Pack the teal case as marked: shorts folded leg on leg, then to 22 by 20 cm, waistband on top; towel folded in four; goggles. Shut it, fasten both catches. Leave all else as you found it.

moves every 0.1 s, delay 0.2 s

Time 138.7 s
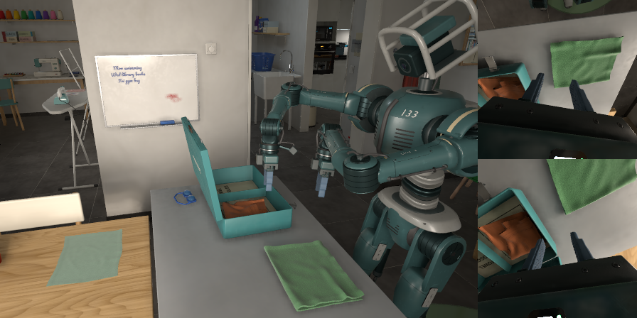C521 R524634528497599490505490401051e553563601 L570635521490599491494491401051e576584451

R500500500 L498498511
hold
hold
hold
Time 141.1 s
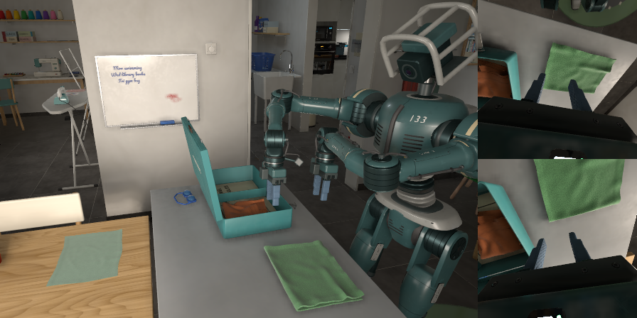C521 R527642510499599489524490404046e541572587 L571642520492599488525490404046e591590453

R500524500e500524500 L500524500e500524500
R500523500e500523500 L500523500e500523500
R500521500e500522500 L499522500e500522500
R500520500e500521500 L499521500e500521500
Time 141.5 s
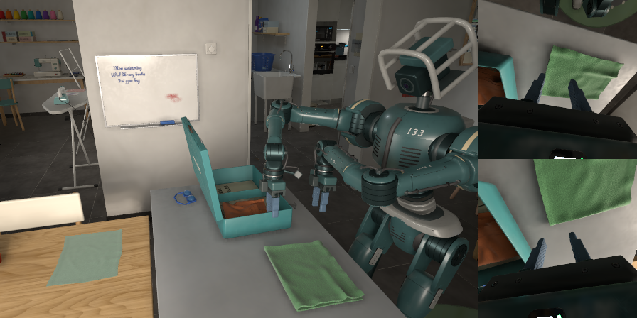C521 R527652510499599489524490404046e541580587 L571651520492599488525490404046e591598453

R500521500e500522500 L500521500e500522500
R500522500e500522500 L501522500e500522500
R500522500e500522500 L500521500e500522500
R500521500e500521500 L500521500e500521500
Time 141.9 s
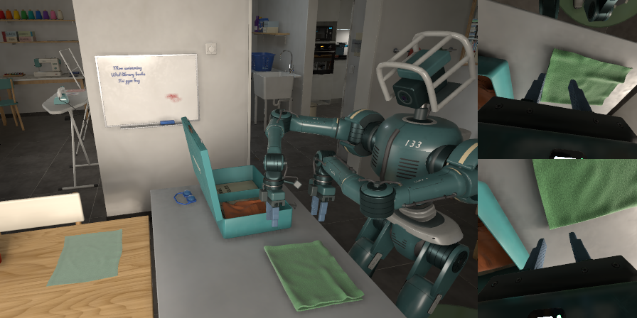C521 R527661510499599489525490404046e541589587 L571661520492599488525490404046e591608453

R500520500e500521500 L500520500e500521500
R500517500e500519500 L500517500e500519500
R500511500e500514500 L500511500e499513500
Le500507499
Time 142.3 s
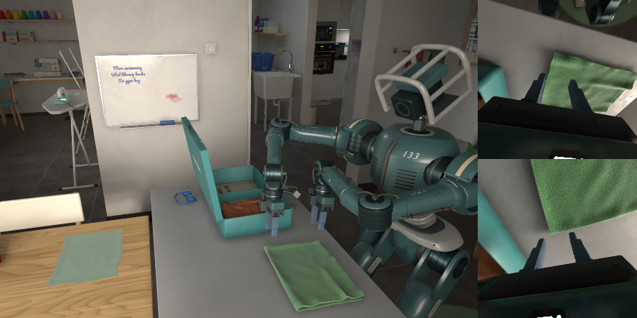C521 R527670510499599489524490404046e541598587 L571670520492599488525490404046e591617453

hold
hold
hold
hold
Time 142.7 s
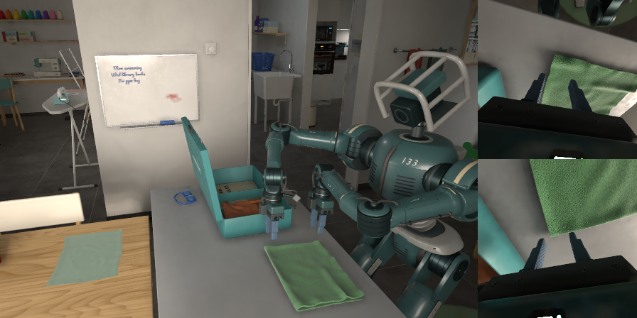C521 R527672509499599489525490404046e541601587 L571672520492599488525490404046e591621453

R500508500 L500508499
R499516500 L500516499
R499526501 L500525498
R499530501 L500530498
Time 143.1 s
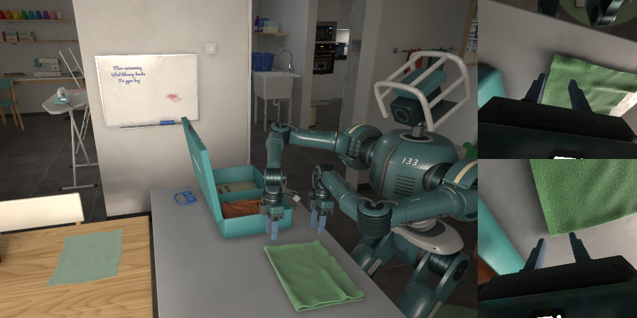C521 R527673510499599489525490404046e541602587 L571674520492599488525490404046e591621453

R500528501 L500527498499500500500
R499520501 L501520499
R499510500 L501511500500500500500
R500504500
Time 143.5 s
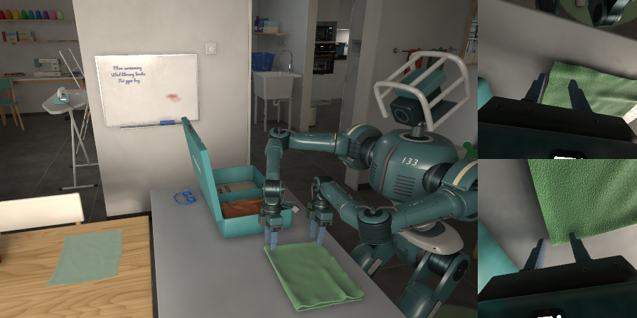C521 R527685510499599489524490404046e541607586 L571685519492599487525490404046e592627453

hold
hold
hold
R500501500 L500501500
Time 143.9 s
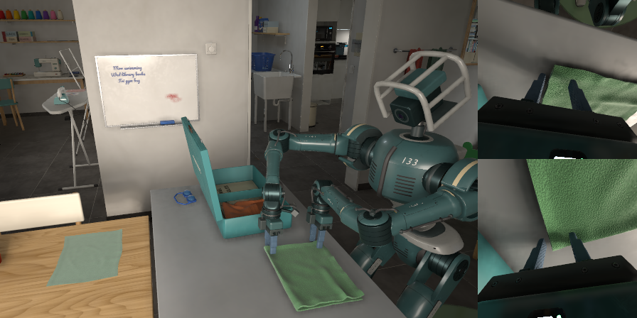C521 R527688510499599489525490404046e541609585 L571687519492599487525490404046e592628453

R500503500 L500504500
R500507500 L500506500
R500508500 L500507500
R500508500 L500507500
R500507501 L500507500
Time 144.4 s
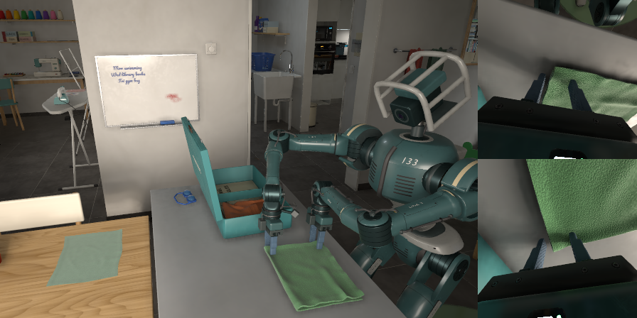C521 R527689510499599489525490404046e540609585 L571689519492599487525490404046e593629453

R499505501
hold
hold
R500505500498500499494 L501506498496500499494
R500504498496500499489 L501505497494500498489
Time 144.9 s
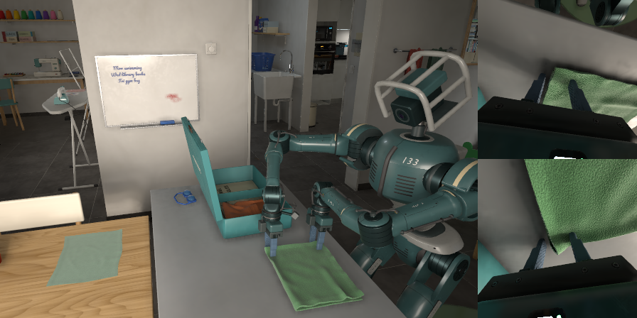C521 R527690510499599489524489404046e540610585 L571689519492599488525490404046e593629453

R501505497495500499500 L501505496493500497500
R502505495495499499492 L501506495494500498483
R502505494495499498500 L502506494494500498500
R501505494496500498493 L502507493494500498477e498497506
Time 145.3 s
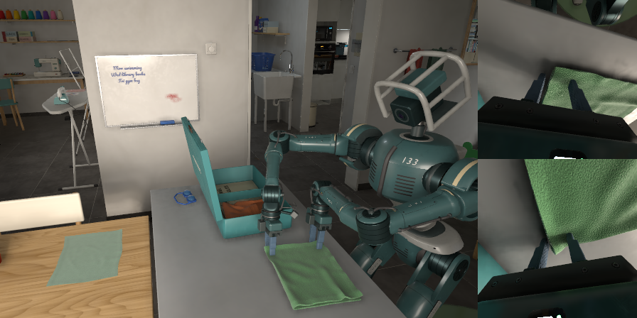C521 R527690510500599485524485404036e541611587 L571689519493598483525485404046e592628455

R502505493496500499500 L502507491494500498500
R502504494497500499493 L502506489494500498490
R502504494497500499500 L502505489495500498490
R501504495498500499494 L501505490496500499490
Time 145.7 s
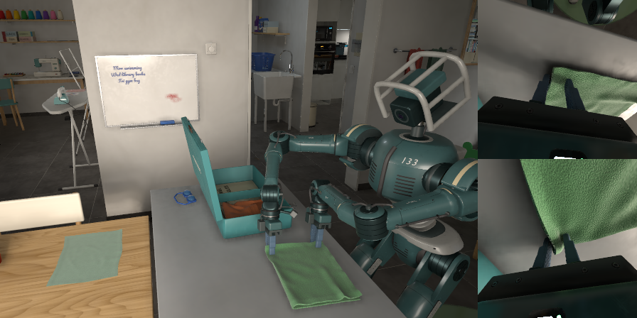C521 R527690509501598480524480405019e541612588 L571689519494597478524480405024e591627458

R501503495 L501504492497500499490
R501503497499500500495 L501504493498500499492
R501502497 L501503495
R501502498500500500495 L500502496499500500494
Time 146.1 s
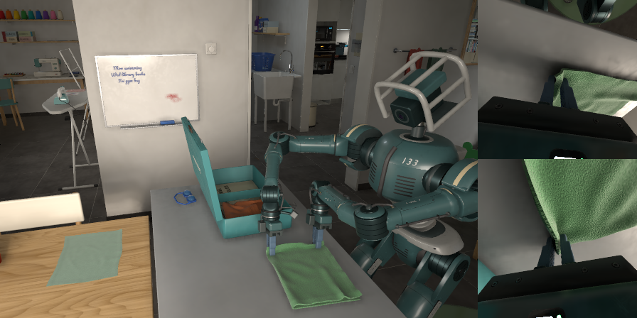C521 R527690507502597478524478405010e541612588 L572689516496597475524477406011e591627457

R501501498500499500495 L500502497499500500494
L500501498499500500495
L500501498500499500495
L500501499500499500495
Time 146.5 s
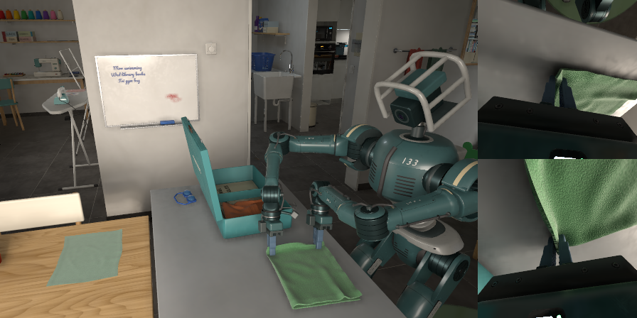C521 R528690506502597477524477406007e541612588 L572689515496597474524476406009e591627457

hold
hold
hold
hold
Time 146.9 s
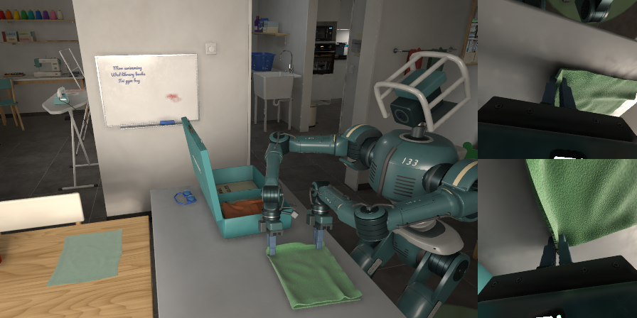C521 R528690506502597477524477406007e541612588 L572689515496596474525476406009e591626457

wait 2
R500495498502500500500 L500495498501500500500
R501488497503500501500 L501488497503500500500
R501484495504500501500 L501484495504500501500
R502482495504500501500 L501483494504500501500
R502480492504500501500 L502481493503500501500
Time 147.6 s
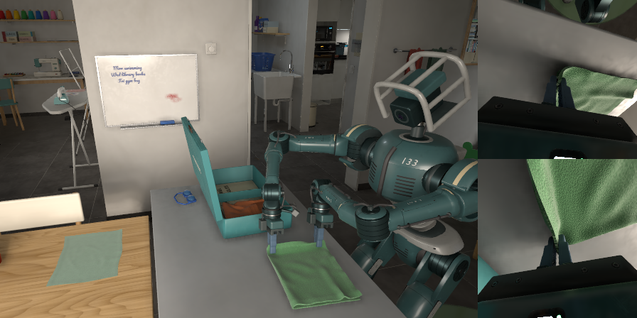C521 R528687505501598479524480405006e541611587 L572686514495597476525478406006e591626455

R503479490504500502500e498484486 L503480491504500501500
R504478486504500502500 L503479486505500501500e504490477
R505478483505500502500 L504478483505500501500
R505480480506500502500 L505479480505500501500
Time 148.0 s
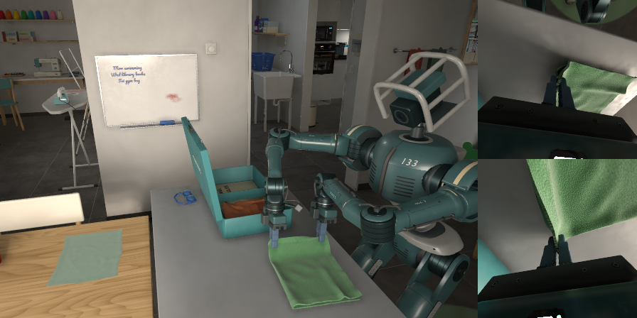C521 R529678502499599485525485404006e540606583 L573678511494598482525484404006e592623448

R506484478506500502500 L506484477506500501500
R507486474505500502500 L506486474507500501500
R508487471505500503500 L507488471507500501500
R509490470505500503500 L507490470507500502500
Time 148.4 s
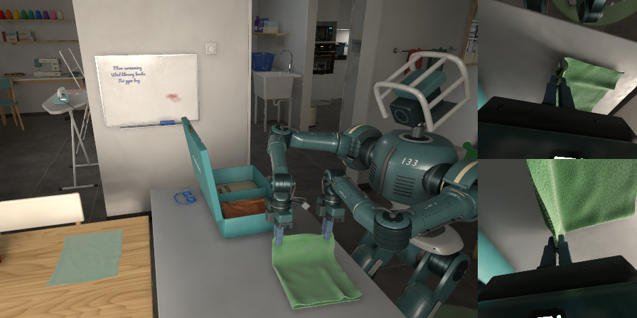C521 R532669491496600493525494403006e540599568 L575669500491599491525494403006e597619432

R509494471505500503500 L507493470507500502500
R508498472505500502500 L507498472507500501500
R507501474504500502500 L507502474507500501500
R506503477503500502500 L506504477507500502500
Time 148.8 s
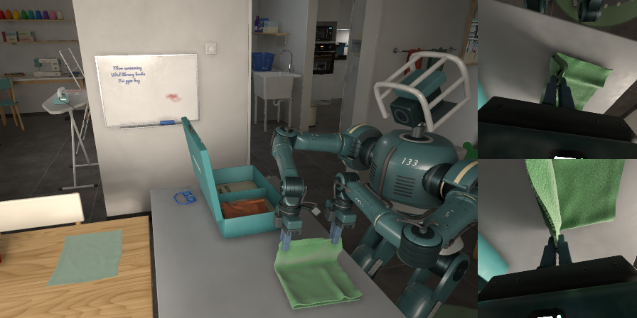C521 R535666480493600499525501403006e541597556 L578665489489599500525503403006e605619420

R505505479502500502500 L505505479506500502500
R505507481502500502500 L505506481505500501500
R505508482502500501500 L504507482505500501500
R504508484502500501500 L504508483505500501500
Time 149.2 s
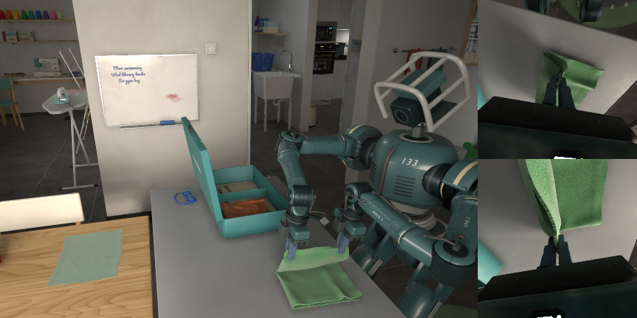C521 R537668470491600504525506403006e544598543 L580667479486599509525512404006e617622408

R504508486 L503508485505500501500
R502505491501500501500 L502505491
hold
hold
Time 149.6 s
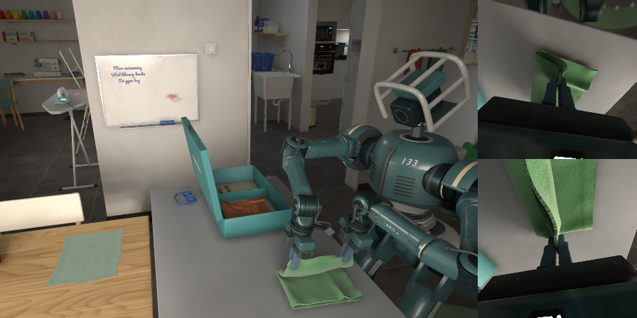C521 R539671464490599506524508403006e548601534 L582670472485598516524519405006e629625400

hold
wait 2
R501503497501500500500 L501503497502500500500
R502506493502500501500 L502507493503500501500
R504511488 L503511488504500501500
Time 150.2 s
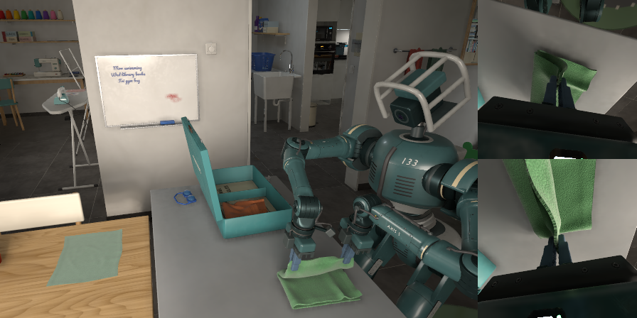C521 R539671464489599506524508403006e549601533 L582670472485598516524519405006e630625400

R505514485503499501500 L503515485505500502500
R505519483503499502500 L504519482507500502500
R505521481503500502500 L505521481508500502500
R504521483503500502500 L504521483507500502500e531504492
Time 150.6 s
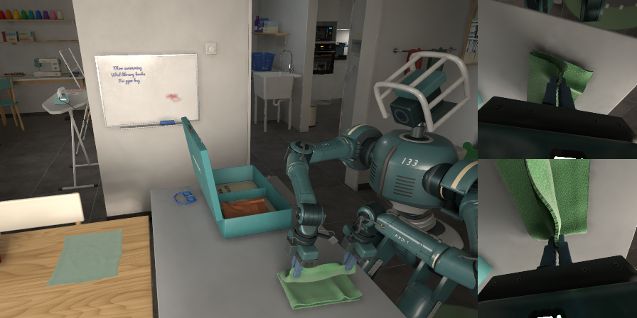C521 R541675459489599509525511404006e552604527 L583675468484597520524524406006e637627397

R503519486503500501500 L503519487507500502500e525501494
R502515491502500501500 L502515490506500501500
R502511494 L502511493504499501500
R501505497501500501500 L501506497
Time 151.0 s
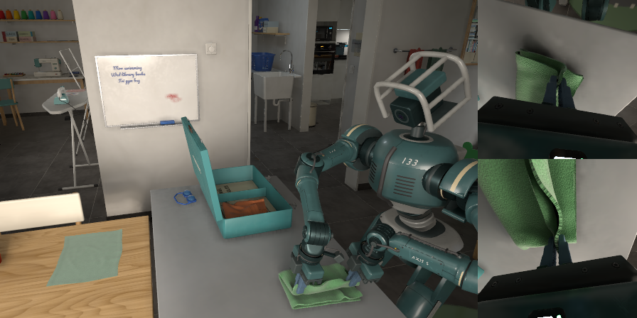C521 R543685452487598513524516404006e561612516 L585684460481593531523535409006e652629393

hold
hold
hold
hold
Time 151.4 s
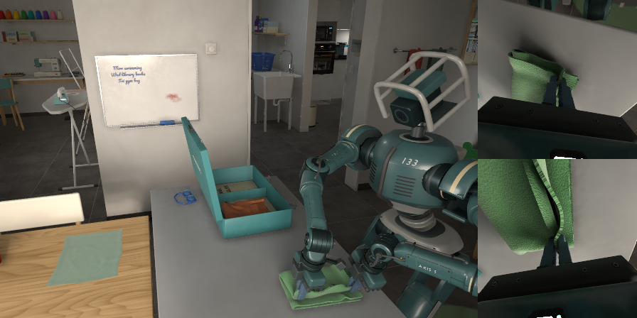C521 R543686451486598514524518405006e562613514 L585686459480592533523538410006e654630393

R500501499 L501501499500500499505
R500501499499500500506 L501501499500500499506
R500501498 L500501498
R500500498499500500507 L500500499499500500507
R501500497499500499500 L500499498
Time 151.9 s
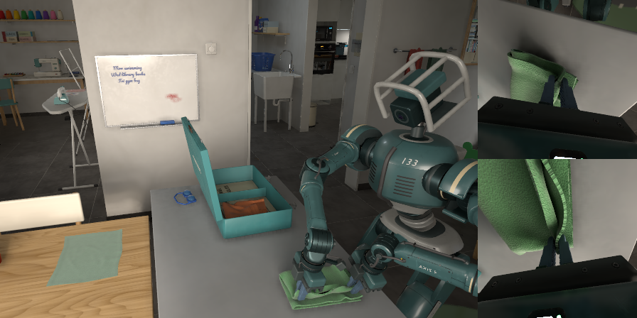C521 R543687451486598514524517404013e562613515 L585686459480592534523538410012e654629393

R501499497498500499508 L501499497499500499508
R501498497 L501499496499500499500
R500498497497500500510 L501499496498500500510
R501497495496500499500 L501497495496500499500
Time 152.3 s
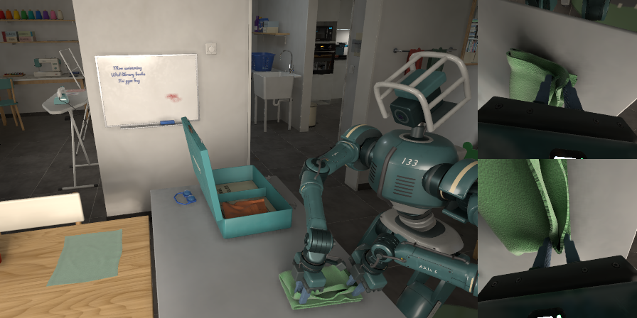C521 R543687449486598512524515404028e562613515 L586686458481593533524536410027e654629393

R501495494495500498506 L501495494495500499507
R502493490492500498500 L502492491492500498500
R503490487489500497500 L503489488490500497500
R504483488488499497500 L503483488488500497500
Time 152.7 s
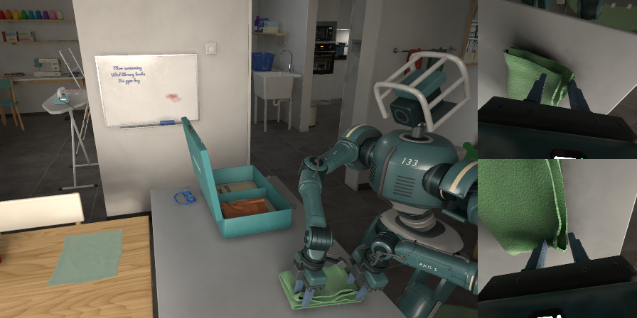C521 R544685447488599507525510404042e561613516 L586685456482594528524532408043e653628392

R502476492489500497504 L502476491487500497503
R502469496493500498500 L501469496489500497500
R501466501496500499500 L500466500491501497500
R500467505499500499500 L500468502493502498500
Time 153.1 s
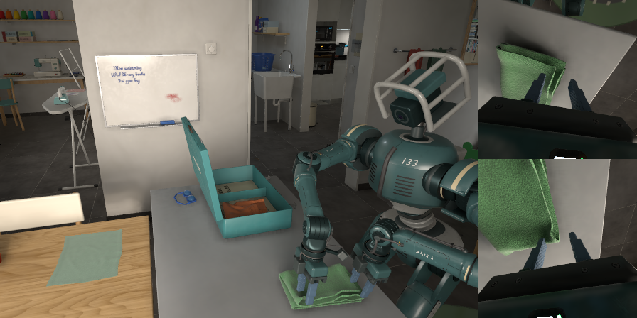C521 R545678443491599491525493403046e556609521 L587678451486598512525515404046e649624392

R497471509500501499504 L499472502495502498504
R496475513501502499500 L498476502497504498500
R496477517501503498500 L497478501498506498500
R495478521501503498500 L497480501498507497500
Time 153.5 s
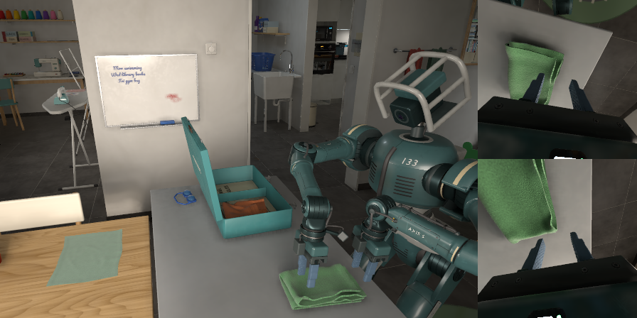C521 R544665444493599487524489404050e553602526 L587664451489599502523504403050e641618394

R494480523502503498504 L497481501499509497504
R493483525503504498500 L497483502499510498500e493488502
R493485527503504498500 L497486501499510498500
R493487528503504498500 L497489501499510497500
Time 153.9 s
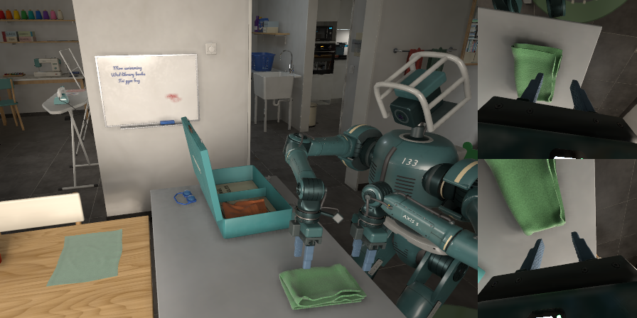C521 R542654454495599490519491402054e548595535 L586654452493600500511501401054e636613395

R493489529503505498505 L497491500500511497506
R493490529503505498500 L497492499500511497500
R493491529504504498500 L497494500500511498500
R492493529504504497500 L496495500500510498500
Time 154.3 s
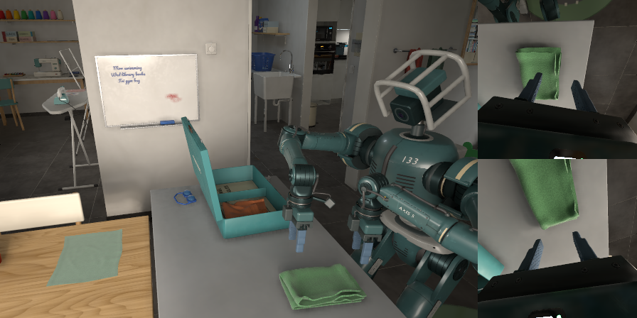C521 R539649464497600493513494401059e546592543 L584650452496600500498500400060e634611396

R492494527504504498500 L497496500500510498500
R495497517503503499500 L498498500500507498500
R499499506
hold
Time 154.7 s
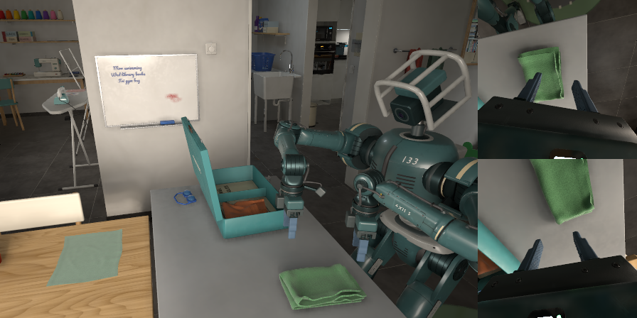C521 R536646478500600499506499400059e543590553 L583648452500600500481500402060e631610397

hold
R499500502500503499500 L499500498500502501500
R497500504500507498500 L497500495500505502500
R497501504500509498500 L496501495501507502500
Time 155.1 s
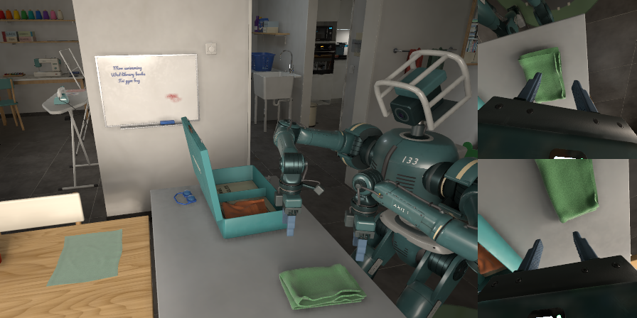C521 R536646478500600500506500400059e543590552 L583648452500600500480500402060e631610397

R497501504500509498500 L496501495501507502500
R497501504500510497500 L495501495501507502500
R497501504500510497500 L495501495501507501500
R498501503500510498500 L494501495501507501500
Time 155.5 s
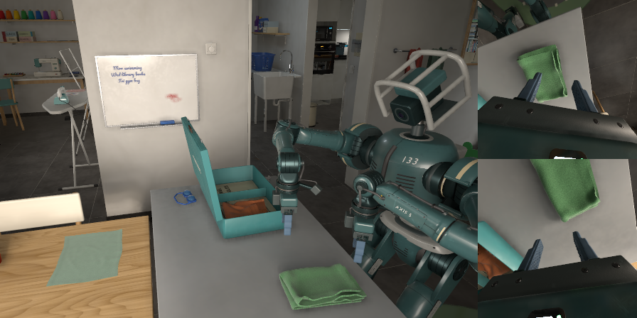C521 R534646480503600500493500400059e542590554 L581648450497600501470500405060e634610396

R498501503500510498500 L494502495501508502500
R498502503500511497500 L493502496501508502500
R497503503500511497500 L492502496501508501500
R497503502499512497500 L491503497502509501500
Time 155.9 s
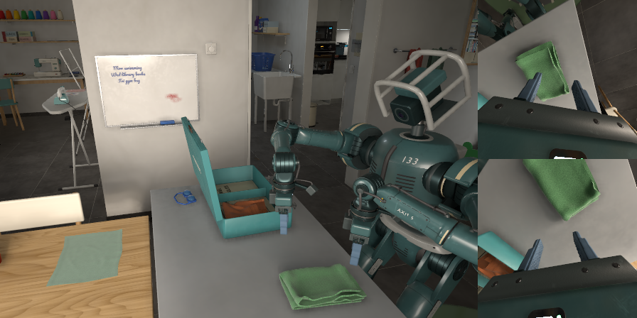C521 R533646481506600499480501402059e542591555 L579649448495600503461501408060e634611396

R498503501499512497500 L491503497502510502500
R499503501500513497500 L490503496502510502500
R499503501500513497500 L489503496502510501500
R499504501500513497500 L489504497502510501500
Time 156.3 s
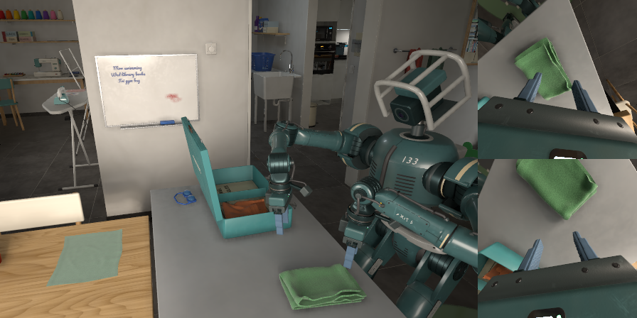C521 R532647482510599497463501407059e542592557 L576650447494600506449502414060e634612396

R499505501500514497500 L488505498502511501500
R499505500500514497500 L488505497503511501500
R500505499499514497500 L487505497503511501500
R500506498499515496500 L486505498503512501500
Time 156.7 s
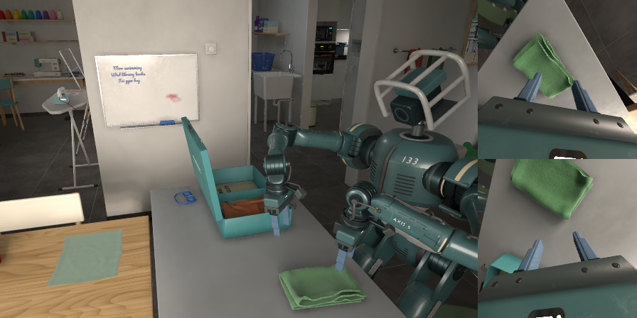C521 R532649483514599495443504418059e541594558 L570652445494599511435504424060e633614397

R501507498500516496500 L484506499503513500500
R501508496500517496500 L481508500503514500500
R502510494499517496500 L479509501504514500500
R503512493499518496500 L477510502505515499500
